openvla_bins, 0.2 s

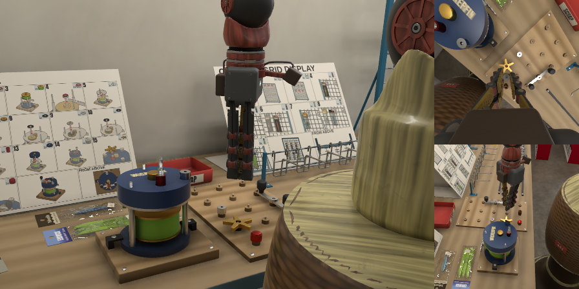R 43 39 778, -2 96 29, 22 -28 94, 15. Camera 385, 2 -96 -28

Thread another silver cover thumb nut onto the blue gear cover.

105 111 109 131 48 105 17
